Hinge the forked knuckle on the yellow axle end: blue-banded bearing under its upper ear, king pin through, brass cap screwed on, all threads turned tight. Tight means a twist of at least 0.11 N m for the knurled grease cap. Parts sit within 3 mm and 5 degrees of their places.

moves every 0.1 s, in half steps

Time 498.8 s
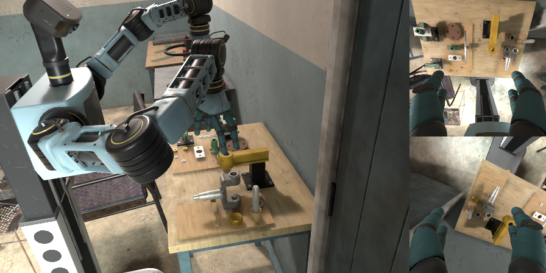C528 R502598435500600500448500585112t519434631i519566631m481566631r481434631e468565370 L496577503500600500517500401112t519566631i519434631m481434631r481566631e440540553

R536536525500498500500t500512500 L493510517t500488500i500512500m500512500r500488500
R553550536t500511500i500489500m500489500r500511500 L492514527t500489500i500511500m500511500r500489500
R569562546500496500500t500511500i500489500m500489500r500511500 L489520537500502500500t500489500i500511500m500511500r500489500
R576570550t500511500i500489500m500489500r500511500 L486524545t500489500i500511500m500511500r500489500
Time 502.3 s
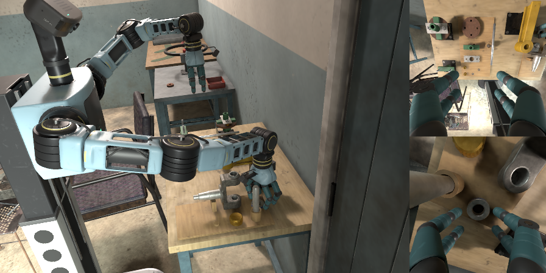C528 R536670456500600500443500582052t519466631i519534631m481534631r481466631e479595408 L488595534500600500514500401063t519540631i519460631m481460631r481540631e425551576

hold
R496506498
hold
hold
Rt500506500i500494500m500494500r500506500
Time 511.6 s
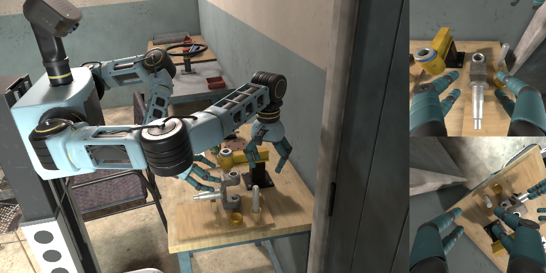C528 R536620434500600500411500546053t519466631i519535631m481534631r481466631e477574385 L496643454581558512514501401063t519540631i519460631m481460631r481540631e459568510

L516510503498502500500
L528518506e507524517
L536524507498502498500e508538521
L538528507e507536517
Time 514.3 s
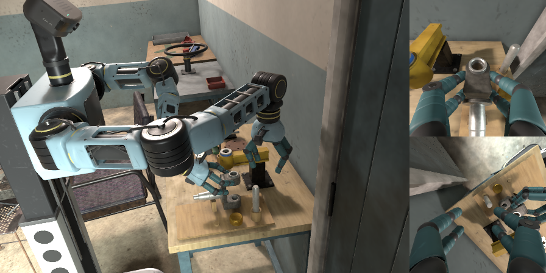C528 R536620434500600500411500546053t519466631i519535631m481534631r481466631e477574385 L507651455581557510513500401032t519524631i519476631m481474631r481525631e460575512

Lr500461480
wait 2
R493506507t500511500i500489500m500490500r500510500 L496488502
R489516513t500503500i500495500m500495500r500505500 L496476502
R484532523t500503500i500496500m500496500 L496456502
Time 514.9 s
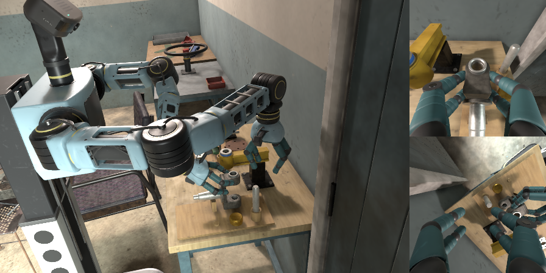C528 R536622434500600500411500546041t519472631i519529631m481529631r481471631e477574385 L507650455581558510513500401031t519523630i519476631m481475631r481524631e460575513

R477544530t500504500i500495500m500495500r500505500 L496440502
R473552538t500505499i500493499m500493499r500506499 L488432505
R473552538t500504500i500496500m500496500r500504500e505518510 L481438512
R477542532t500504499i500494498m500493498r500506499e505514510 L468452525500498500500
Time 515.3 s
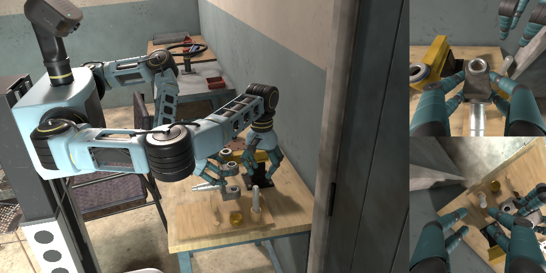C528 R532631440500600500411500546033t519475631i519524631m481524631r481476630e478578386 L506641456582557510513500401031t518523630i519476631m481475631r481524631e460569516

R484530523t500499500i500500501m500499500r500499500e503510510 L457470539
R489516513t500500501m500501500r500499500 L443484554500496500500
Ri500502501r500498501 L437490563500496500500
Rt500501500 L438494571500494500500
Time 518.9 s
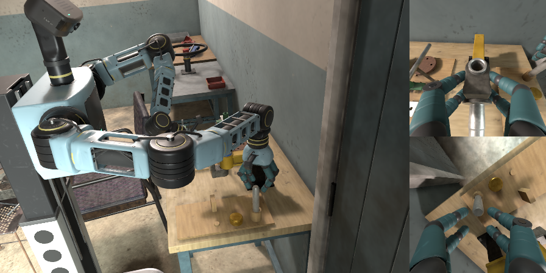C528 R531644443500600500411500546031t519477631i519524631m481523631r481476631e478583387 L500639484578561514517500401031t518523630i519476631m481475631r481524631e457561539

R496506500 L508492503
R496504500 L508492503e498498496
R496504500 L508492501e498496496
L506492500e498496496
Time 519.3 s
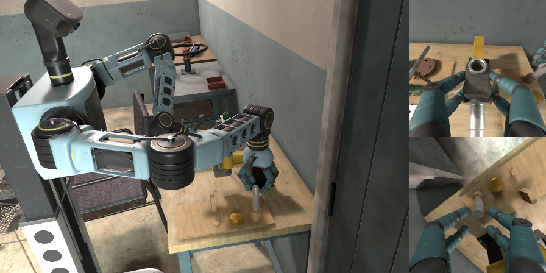C528 R531645442500600500411500546031t519477631i519524631m481523631r481476631e478583387 L503639484578561514517500401031t518523630i519476631m481475631r481524631e457561539

R496500500 L506492502
hold
hold
hold
L494492500
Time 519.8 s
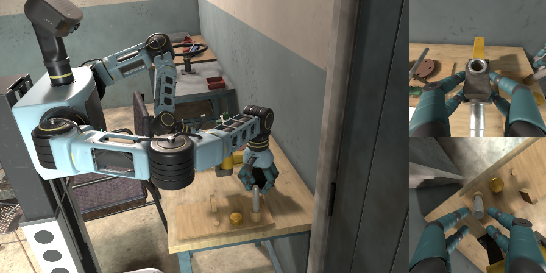C528 R531646442500600500411500546031t519477631i519524631m481523631r481476631e478584387 L504639485578561514517500401031t518523630i519476631m481475631r481524631e456561539

hold
Lt500476491i500538480m500540479
hold
L494492500
R494496500
hold
L492492499
hold
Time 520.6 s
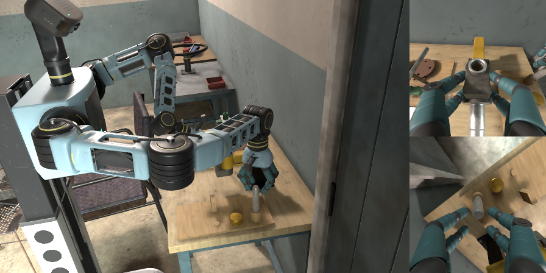C528 R531645442500600500411500546031t519477631i519524631m481523631r481476631e477584387 L504639485578561514517500401031t518523630i519476631m481475631r481524631e456561539

hold
hold
Rt500511500i500487500m500489500r500512500
hold
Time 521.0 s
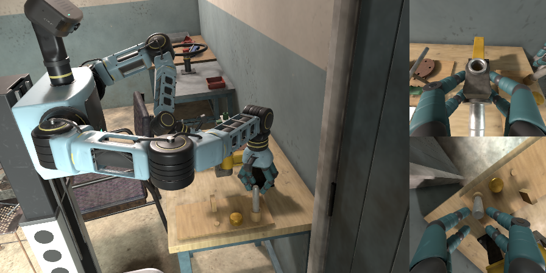C528 R531645442500600500411500546020t519482631i519519632m481519631r481481631e477583387 L504639485578561514517500401031t518523630i519476631m481475631r481524631e456561539

Rt500508500i500492499m500492500r500509499
Rt500502498i500494497m500496498r500505497
Rt500506497i500487494m500491496r500509496
Rt500510495i500482491m500486493r500514493
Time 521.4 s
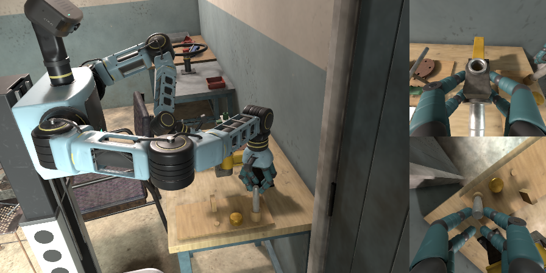C528 R531646442500600500411500546015t519484631i519515631m481509628r481491628e477584387 L504639485578561514517500401031t518523630i519476631m481475631r481524631e456561539

R496492502i500483493m500489495r500511495
R496480502t500512496i500482493m500492497r500508497
R496462502
R496444500
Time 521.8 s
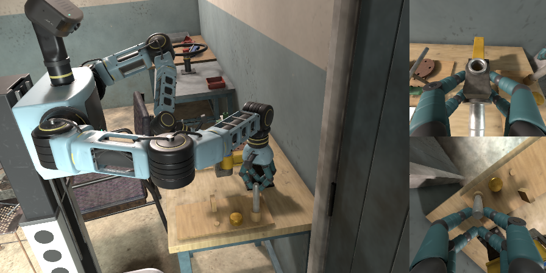C528 R531642442500600500411500546014t519485631i519515631m481506627r481494627e477583386 L504639485578561514517500401031t518523630i519476631m481475631r481524631e456561539

R494428505 L496492502
R489420513
R484414525
R481406535
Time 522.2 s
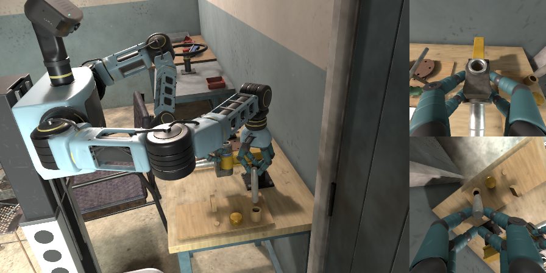C528 R530630444501600500411500546014t519485631i519516631m481506628r481494628e478577387 L504639485578561514517500401031t518523630i519476631m481475631r481524631e456561539

R479398542
R478394544
R476396548
R476400550
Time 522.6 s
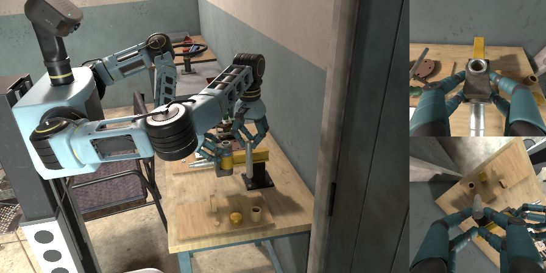C528 R527610453500600500411500546014t519485631i519516631m481506628r481494628e479570393 L504639485578561514517500401031t518523630i519476631m481475631r481524631e456561539

R474412554
R471428562
R466450569
R463470579
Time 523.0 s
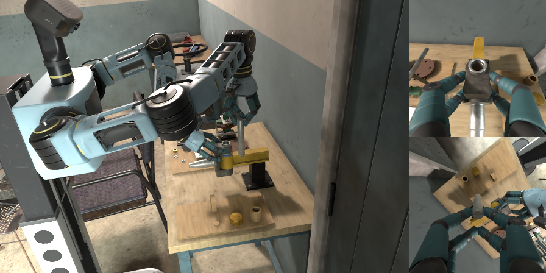C528 R522599464500600500411500546014t519485631i519516631m481506628r481494628e479564402 L504639485578561514517500401031t518523630i519476631m481475631r481524631e456561539

R461484585
R459494591
R459500591 Lt501477491i499538479m499540478
R459502585
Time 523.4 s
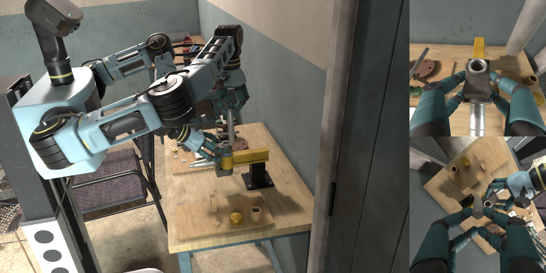C528 R516598481500600500411500546014t519485631i519516631m481506628r481494628e478562415 L504639485578561514517500401031t519523630i519476631m481475631r481524631e456561539

R466502569
R474500550
R481498531
hold
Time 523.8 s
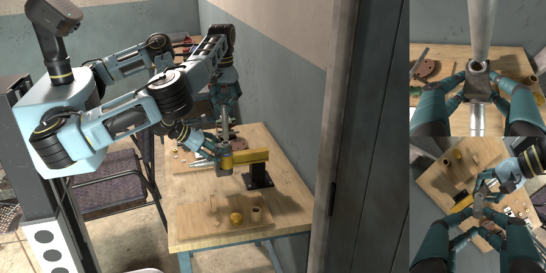C528 R512599489500600500411500546014t519485631i519516631m481506628r481494628e476562424 L504639485578561514517500401031t519523630i519476631m481475631r481524631e456561539

hold
hold
hold
hold
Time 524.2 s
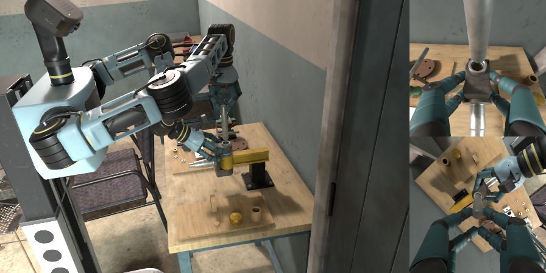C528 R512599490500600500411500546014t519485631i519516631m481506628r481494628e476562424 L504639485578561514517500401031t519523630i519476631m481475631r481524631e456561539

R494498498
R494498496
hold
hold
hold
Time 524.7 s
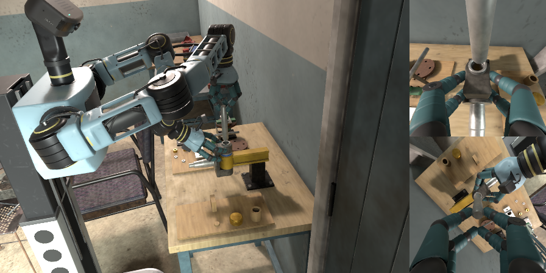C528 R512599490500600500411500546014t519485631i519516631m481506628r481494628e476562424 L504639485578561514517500401031t519523630i519476631m481475631r481524631e456561539

hold
R494504500
R496514502
R496520502
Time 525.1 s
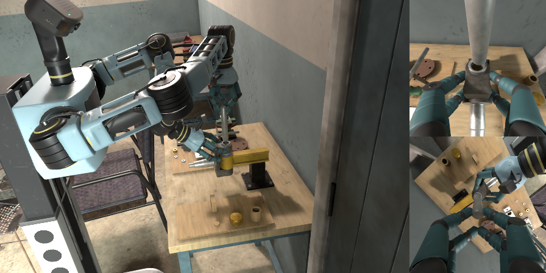C528 R512600490500600500411500546014t519485631i519516631m481506628r481494628e476563424 L504639485578561514517500401031t519523630i519476631m481475631r481524631e456561539

R494522500
R494524498
R494526496
R496536496
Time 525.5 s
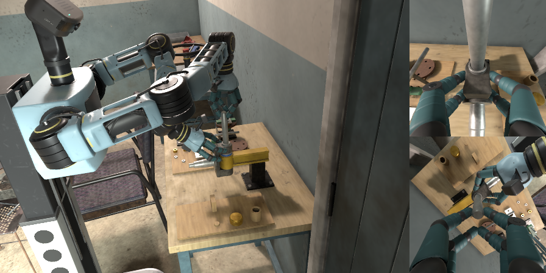C528 R512605490500600500411500546014t519485631i519516631m481506628r481494628e477565423 L504639485578561513517500401031t519523630i519476631m481475631r481524631e456561539

R494544496
R496552496 Lt500477492r500461479
R494552496
R496554498
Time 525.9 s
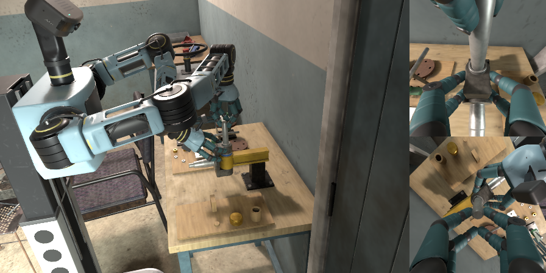C528 R512615489500600500411500546014t519485631i519516631m481506628r481494628e478569421 L504639485578561513517500401031t519523630i519476631m481475631r481524631e456561539

R494554498
R496552500
R496548498
R496538498
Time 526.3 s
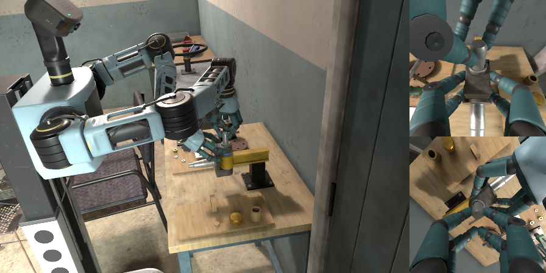C528 R512625490500600500411500546014t519485631i519516631m481506628r481494628e479574420 L504639485578561513517500401031t519523630i519476631m481475631r481524631e456561539

R494528498
hold
hold
R496498498
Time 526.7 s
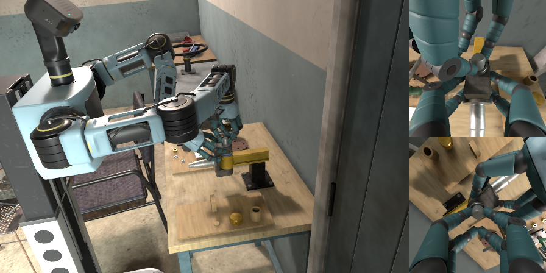C528 R512629490500600500411500546014t519485631i519516631m481506628r481494628e479576420 L504639485578561513517500401031t519523630i519477630m481475631r481524631e456561539

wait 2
R496500498500502500500t500506498i500490496m500496498r500504498
R496500498500504500500t500501500i500499500m500501500r500501500
Rt500498500i500502500m500502500r500498500
R494496498500504498500t500496500i500504500m500504500r500496500
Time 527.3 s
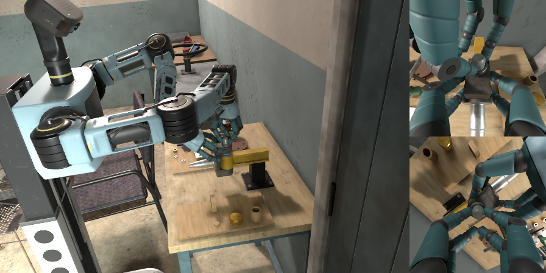C528 R512629489500600500412500547017t519484631i519517631m481508628r481493628e479576420 L504639485578561513517500401031t519523630i519476631m481475631r481524631e456561539

R494484500t500489500i500510500m500512502r500486502
R498472498t500488500i500513499m500516502r500483502 Lt500474489i500537481m500538481
R507466487t500493500i500508499m500515502r500485502
R516468471i500503500r500490502
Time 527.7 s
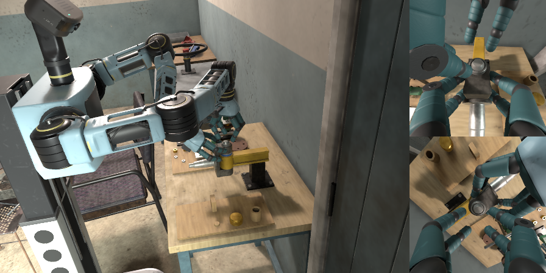C528 R513625489501600500412501548039t519472631i519528631m481522630r481478630e479574419 L504639485578561513517500401030t519523630i519476631m481475631r481524631e456561539

R532474446500494500500m500506501
R540482425500480500500r500497501
R531492414500452500500r500498500
R513500411500422500500
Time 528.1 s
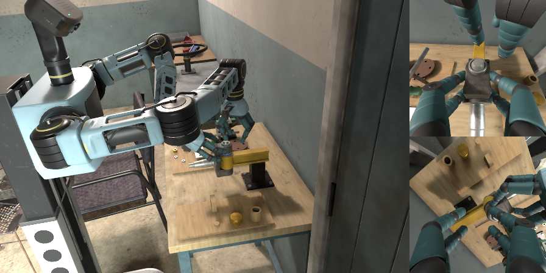C528 R519622480500600500409500542039t519472631i519528631m481527631r481473631e480573411 L504639485578561513517500401030t519523630i519476631m481475631r481524631e456561539

R495506413500398500500
R485508416500386500500
R481510418498382500500
R479510418498380500500
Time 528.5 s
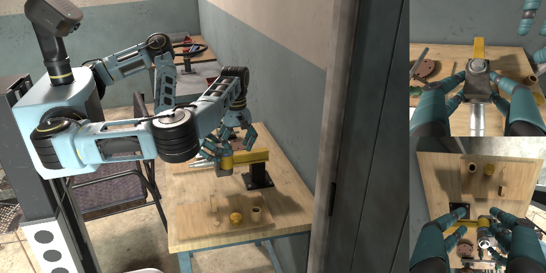C528 R518624462500600501404501472039t519472631i519528631m481527631r481472631e480575396 L504639485578561513517500401030t519523630i519476631m481475631r481524631e456561539

R479510416498378500500
R479510418500378500500
R481512418500380500500e476504430
R480518422498386500500
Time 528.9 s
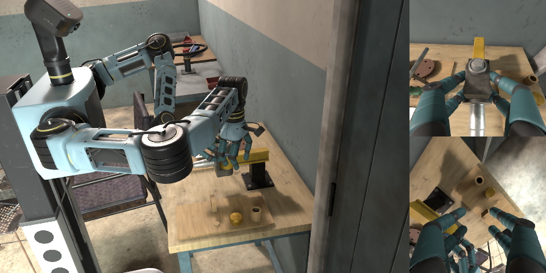C528 R515626448500600501449501414039t519472631i519528631m481527631r481472631e476576381 L504639485578561513517500401030t519523630i519476631m481475631r481524631e456561539

R481532432498400500500
R484550447498420500500
R489578465500446502500
R494598479500468502500
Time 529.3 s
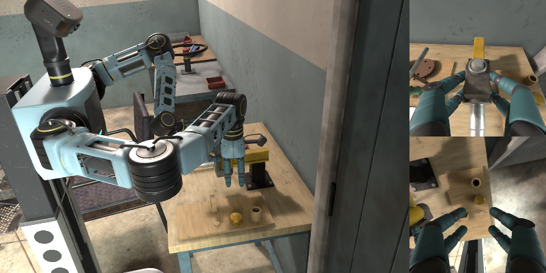C528 R513635437500600500499500400039t519472631i519528631m481527631r481472631e472580372 L504639485578561514517500401030t519523630i519476631m481475631r481524631e456561539

R495608494
R494608498
R496586500
R496560500
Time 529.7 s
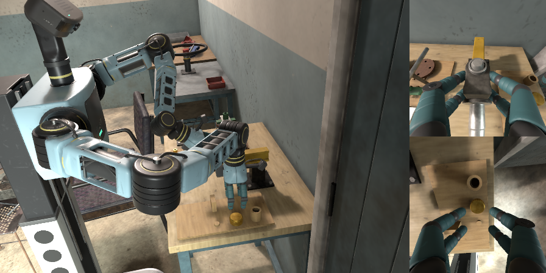C528 R513654436498600500505500400039t519472631i519528631m481527631r481472631e471587373 L504639485578561514517500401030t519523630i519476631m481475631r481524631e456561539

R496530502
R496512502500500498500
hold
hold
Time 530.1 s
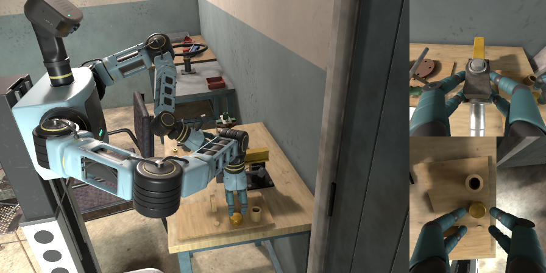C528 R513658436499600500505500400039t519472631i519528631m481527631r481472631e471589373 L504639485578561514517500401030t519523630i519476631m481475631r481524631e456561539

hold
hold
hold
R498496502
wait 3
R496502502 L496498500t500481493i500530487m500531487r500469487
R494510502 Lt500493498i500511497m500511497r500489497
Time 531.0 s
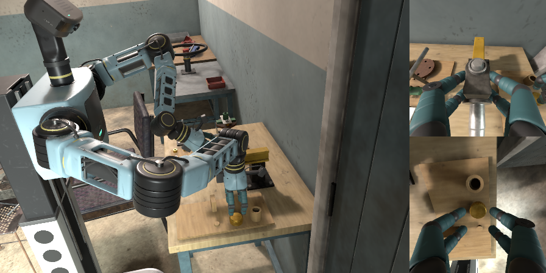C528 R513658436499600500505500400039t519472631i519528631m481527631r481472631e471589373 L504639485578561514517500401031t519523630i519476631m481474631r481524631e456561539

R494520504 L494496500500500500500t500501500i500499500m500499500r500501500
R496528502498500498500 Lt500503500i500497500m500497500r500503500
R496530502 Lt500505500i500496500m500496500r500505500
R496528502 L494500502t500509501i500493500m500493500r500509500
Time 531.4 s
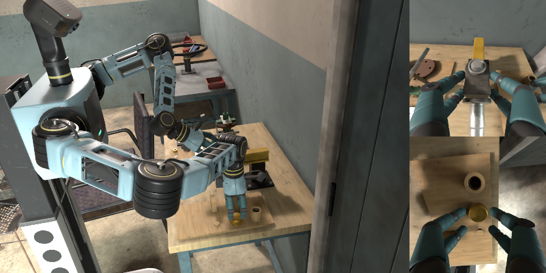C528 R513663436500600500505500400039t519472631i519528631m481527631r481472631e472591374 L504639485578561514517500401038t518526630i519472631m481471631r481527631e456561539

R496524502 L484500499i500493500r500507500
R498522502 L470500498t500504500i500496500m500497500r500504500
R498522502 L456498494t500501500
R498522502 L448500494
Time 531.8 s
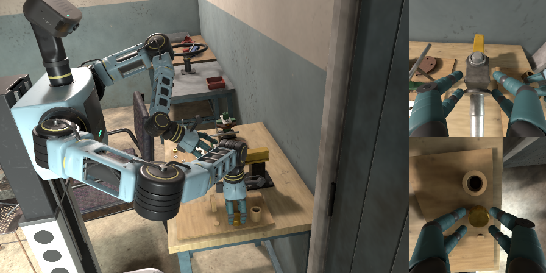C528 R513668437500600500505500400039t519472631i519528631m481527631r481472631e472592375 L498639484578561513517500401050t518533631i519467631m481466631r481533631e456561539

R498520500 L452510494
R498516500 L462524495
L478532498
L488532499
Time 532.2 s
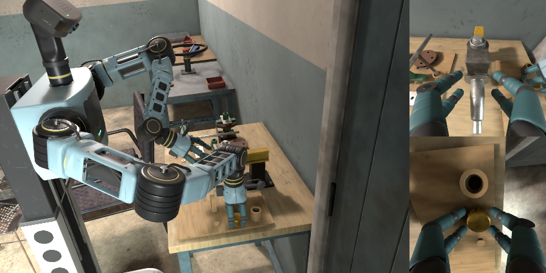C528 R513671437500600500505500400039t519472631i519528631m481527631r481472631e472594376 L493643483578561514517500401050t518533631i519467631m481466631r481533631e458564536

L494522502
hold
L498502502
hold
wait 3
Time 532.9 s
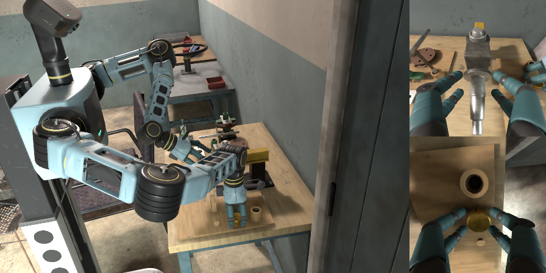C528 R513671437500600500505500400039t519472631i519528631m481527631r481472631e472594376 L492645483578561514517500401050t518533631i519467631m481466631r481533631e458566536

R498500502 L500500502
hold
hold
L498498502
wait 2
Rt500512500i500488500m500489500r500512500 Lt500488500i500512500m500512500r500488500
hold
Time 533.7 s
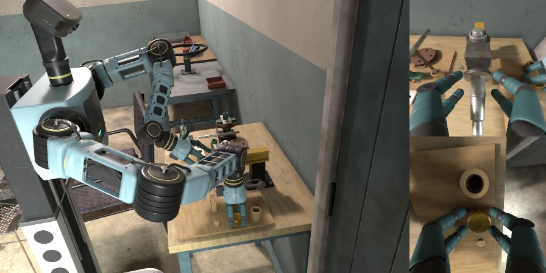C528 R513671437500600500505500400034t519475631i519526631m481525631r481475631e472594376 L493645483578561514517500401045t518531631i519469631m481468631r481531631e458566536

Rt500511500i500488500m500488500r500512500 Lt500492500i500508500m500509500r500492500
Rt500502499i500494498m500496499r500504499 Lt500496499i500507499m500507498r500493498
Rt500506497i500489495m500490496r500509496 Lt500498500i500503500m500504500r500496500
Rt500507496i500488494m500489495r500511495 Lt500495499i500506499m500507498r500493498
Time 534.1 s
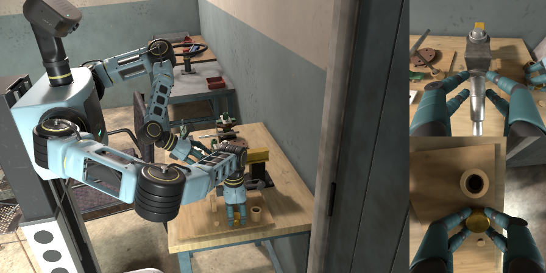C528 R513671437500600500505500400020t519482631i519518632m481519631r481482631e472594376 L493645483578561514517500401027t518522631i519479631m481478631r481522631e458566536

Rt500507497i500490496m500490496 Lt500492497i500511496m500513496r500487496
Lt500490497i500514495m500517494r500483494
R498490502r500509497 Lt500503501i500496501m500501500r500499500
R498476500 Lt500507503i500492504
